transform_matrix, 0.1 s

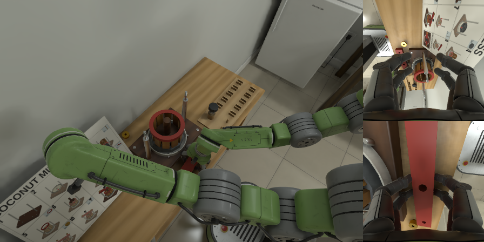R 449 112 21, 17 0 -99, -98 -9 -17, 38, tips 18 -26 146, 18 27 146, -18 27 146, -18 -27 146. L 572 383 293, 10 -26 -96, 99 2 10, 50, tips 19 33 147, 18 -33 146, -18 -32 147, -18 33 146. Base. Camera 291 466 928, 30 -45 -84, -78 -62 5
right matrix: 0.090 -0.981 0.170 0.449 -0.996 -0.092 -0.001 0.112 0.016 -0.169 -0.985 0.021; gripper: 0.038; thumb: 0.018 -0.026 0.146; index: 0.018 0.027 0.146; middle: -0.018 0.027 0.146; ring: -0.018 -0.027 0.146
left matrix: 0.004 0.995 0.102 0.572 0.966 0.022 -0.257 0.383 -0.258 0.099 -0.961 0.293; gripper: 0.050; thumb: 0.019 0.033 0.147; index: 0.018 -0.033 0.146; middle: -0.018 -0.032 0.147; ring: -0.018 0.033 0.146
base: 0.000 0.000 0.000

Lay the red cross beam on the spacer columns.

right matrix: 0.090 -0.980 0.176 0.450 -0.996 -0.091 0.000 0.111 0.016 -0.175 -0.984 0.027; gripper: 0.023; thumb: 0.018 0.004 0.132; index: 0.018 -0.016 0.124; middle: -0.018 -0.016 0.124; ring: -0.018 0.016 0.124
left matrix: 0.004 0.995 0.102 0.572 0.966 0.022 -0.258 0.383 -0.258 0.100 -0.961 0.294; thumb: 0.019 0.033 0.146; index: 0.018 -0.033 0.147; middle: -0.018 -0.033 0.147; ring: -0.018 0.033 0.147
